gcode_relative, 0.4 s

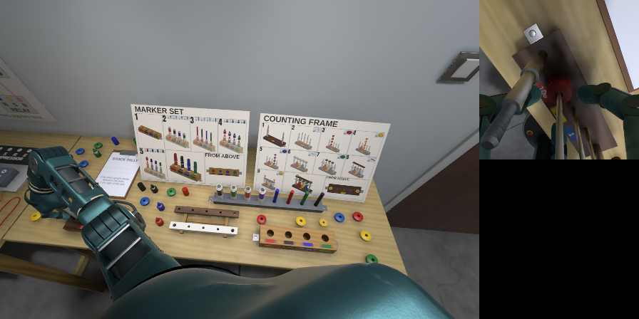R 625 227 868, 0 0 -100, -15 -99 0, 45, tips 0 -31 152, 27 15 152, -27 15 152. Base. Head -35 52. Camera 92 -43 1506, 50 -35 -79, -57 -82 0

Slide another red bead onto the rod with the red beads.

G91 G1 X-0.1 Y-2.1 Z92.6 A0.0 B0.0 C0.0 S44.7
